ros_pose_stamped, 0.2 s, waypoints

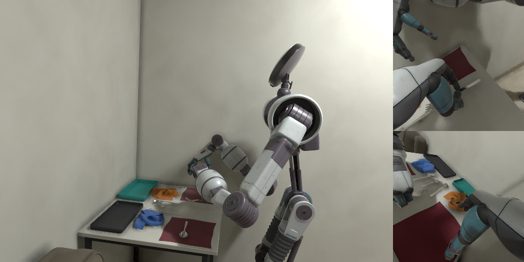R 506 -283 157, 0 0 -100, 92 39 0, 119, tips 21 -14 152, 30 130 154, 6 130 155. L 441 -66 43, 0 0 -100, -2 100 0, 0, tips 24 -45 133, 28 -66 135, 9 -55 84. Base. Camera 266 1489 704, 16 -98 -14, -98 -17 6
right_pose: {position: {x: 0.5064, y: -0.2833, z: 0.1571}, orientation: {x: 0.553, y: 0.833, z: 0.000, w: 0.000}}
right_gripper: {position: 0.1190}
right_thumb: {thumb_x: 0.0213, thumb_y: -0.0136, thumb_z: 0.1519}
right_index: {index_x: 0.0300, index_y: 0.1296, index_z: 0.1536}
right_middle: {middle_x: 0.0057, middle_y: 0.1302, middle_z: 0.1545}
left_pose: {position: {x: 0.4408, y: -0.0659, z: 0.0434}, orientation: {x: 0.012, y: -1.000, z: 0.002, w: 0.000}}
left_gripper: {position: 0.0000}
left_thumb: {thumb_x: 0.0244, thumb_y: -0.0446, thumb_z: 0.1332}
left_index: {index_x: 0.0281, index_y: -0.0665, index_z: 0.1354}
left_middle: {middle_x: 0.0088, middle_y: -0.0548, middle_z: 0.0836}
base: {forward: 0.0000, left: 0.0000, turn_left: 0.000}

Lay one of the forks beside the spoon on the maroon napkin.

right_pose: {position: {x: 0.5064, y: -0.2832, z: 0.1572}, orientation: {x: 0.554, y: 0.833, z: 0.000, w: 0.001}}
left_pose: {position: {x: 0.4404, y: -0.0661, z: 0.0468}, orientation: {x: 0.012, y: -1.000, z: 0.002, w: 0.001}}
left_thumb: {thumb_x: 0.0250, thumb_y: -0.0483, thumb_z: 0.1315}
left_index: {index_x: 0.0278, index_y: -0.0640, index_z: 0.1338}
left_middle: {middle_x: 0.0089, middle_y: -0.0549, middle_z: 0.0836}
base: {forward: -0.0001, left: 0.0000, turn_left: 0.000}
